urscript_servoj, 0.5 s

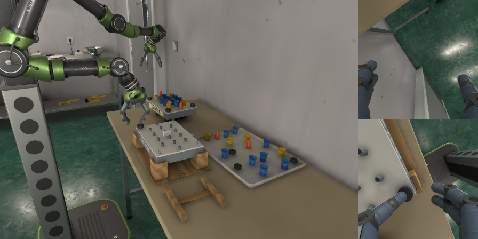R joints 1 -37 125 -14 -55 -155, 274 -242 135, -8 3 -100, -92 37 9, 40, tips 0 -28 145, 12 29 146, -12 29 146. L joints 16 48 39 -35 -109 -62, 647 449 241, 0 0 -100, -77 64 1, 126, tips 0 75 145, 12 -74 147, -12 -74 147. Torso joints 845. Base. Camera -23 -1156 535, 45 80 -38, 87 -49 1
servoj([0.0240, -0.6462, 2.1788, -0.2462, -0.9667, -2.6986]) # right
rq_move(175) # right
set_thumb([0.000, -0.028, 0.145]) # right
set_index([0.012, 0.029, 0.146]) # right
set_middle([-0.012, 0.029, 0.146]) # right
servoj([0.2848, 0.8438, 0.6892, -0.6066, -1.9048, -1.0746]) # left
rq_move(0) # left
set_thumb([0.000, 0.075, 0.145]) # left
set_index([0.012, -0.074, 0.147]) # left
set_middle([-0.012, -0.074, 0.147]) # left
set_torso([0.845])
set_base([0.000, 0.000, 0.0000])

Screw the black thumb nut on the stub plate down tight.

servoj([0.0254, -0.6026, 2.1318, -0.2339, -0.9116, -2.7489]) # right
set_thumb([0.000, -0.029, 0.146]) # right
set_index([0.012, 0.027, 0.147]) # right
set_middle([-0.012, 0.028, 0.147]) # right
servoj([0.2849, 0.8432, 0.6908, -0.6068, -1.9054, -1.0751]) # left
set_base([0.000, 0.000, -0.0002])
